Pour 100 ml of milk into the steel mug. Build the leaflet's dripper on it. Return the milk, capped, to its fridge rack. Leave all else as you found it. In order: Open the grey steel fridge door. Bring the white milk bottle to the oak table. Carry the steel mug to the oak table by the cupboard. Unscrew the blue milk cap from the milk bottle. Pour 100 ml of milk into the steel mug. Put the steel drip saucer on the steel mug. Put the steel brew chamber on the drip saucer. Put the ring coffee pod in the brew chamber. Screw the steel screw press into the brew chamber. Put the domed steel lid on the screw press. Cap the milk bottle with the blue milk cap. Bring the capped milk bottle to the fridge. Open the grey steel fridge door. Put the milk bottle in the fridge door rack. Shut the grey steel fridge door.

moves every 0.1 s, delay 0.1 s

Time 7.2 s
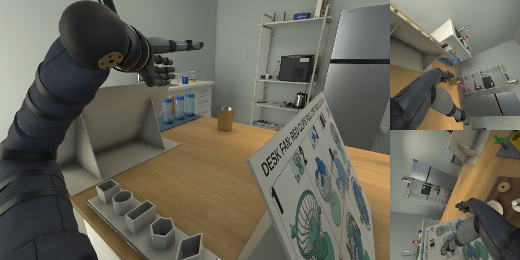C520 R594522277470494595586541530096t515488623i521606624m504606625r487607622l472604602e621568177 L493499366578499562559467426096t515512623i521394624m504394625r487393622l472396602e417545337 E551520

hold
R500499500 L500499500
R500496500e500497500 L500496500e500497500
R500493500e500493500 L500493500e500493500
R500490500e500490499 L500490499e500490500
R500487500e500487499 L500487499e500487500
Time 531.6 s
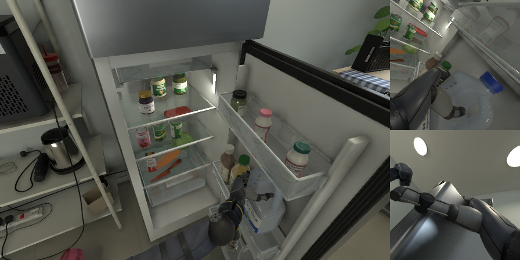C537 R583558329400500504500400500066t622501532i523580604m505584611r487579606l468601604e636562256 L555629349594520528529497404061t514494624i520418625m503418625r487417622l472418609e447629275 E500537

L501513501l500503500
Rl500497502 L500514500
Rl502495503 L500514499499500499500
Rl504495503 L500514499
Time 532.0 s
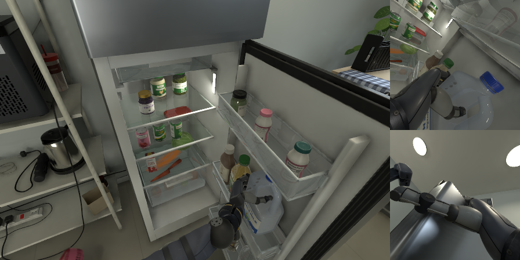C537 R583559329400500504500400500066t622501532i523580604m505584611r487580606l466601604e636562256 L555635350594519528529499404061t514494624i520418625m503418625r487417622l472418609e449631272 E500537

Rl505494503 L499515499
Rl505493503 L499515500e502501498
Rl504495502 L500515499e501500500
Rl503496502 L500514499e501499502
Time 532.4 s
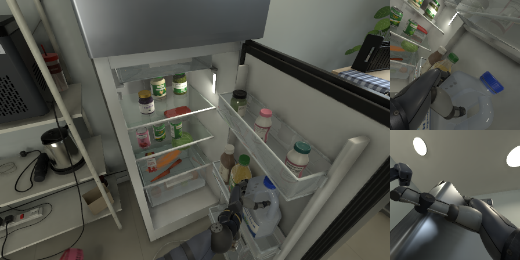C537 R583558329400500504500400500066t622501532i523580604m505584611r487579606l469599605e636562256 L555643350594518528529499404061t514494624i520418625m503418625r487417622l472418609e451632269 E500537

Rl501497501 L500514499e500498504
Rl499497502 L500511499e499497506
Rl498496502 L500507500e499498506
Rl497498501 L500506500e499498505
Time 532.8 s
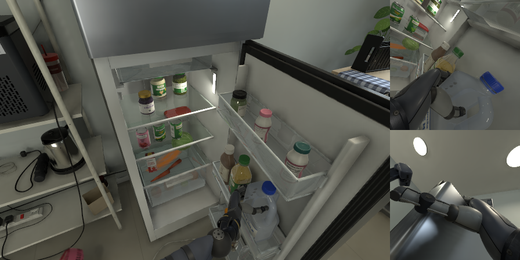C537 R583559329400500504500400500066t622501532i523580604m505584611r487579606l468600605e636562256 L555649349594518528529499404061t514494624i520418625m503418625r487417622l472418609e451632270 E500537

L499506500e499498505
Le499498505
Rl501496502
Rl503495502 L499500500
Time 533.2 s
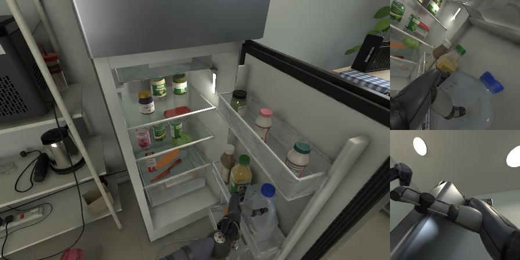C537 R583559329400500504500400500066t622501532i523580604m505584611r487579606l466601604e636562256 L555651349594518528529499404061t514494624i520418625m503418625r487417622l472418609e450631272 E500537

Rl504494503
Rl505494503
L500501500e500499502
L500503500e500498504
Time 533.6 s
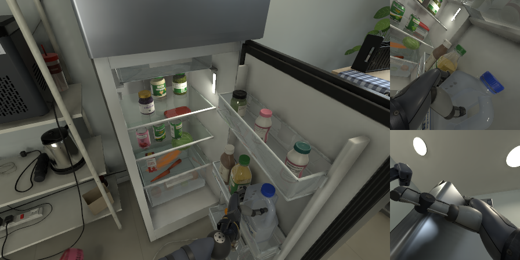C537 R583558329400500504500400500066t622501532i523580604m505584611r487579606l469600605e636562257 L555651350594518528529499404061t514494624i520418625m503418625r487417622l472418609e451631272 E500537

Rl501496502 L500504500500499500500e500499503
Rl499498501 Ll499504501e501500502
Rl497500500
Rl497501500
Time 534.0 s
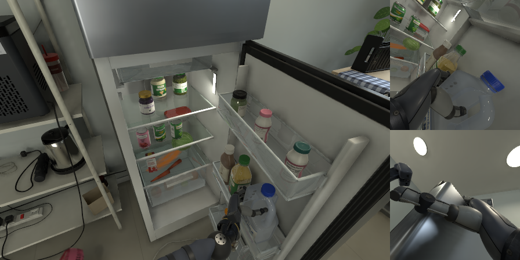C537 R583558329400500504500400500066t622501532i523580604m505584611r487579606l468600605e637562257 L555651350594518529530500405061t516494624i521418625m504418625r487417622l473418609e451631273 E500537

Rl498501499 L500499500
Lt505451488l500502500
Rl502499501
Rl504495503
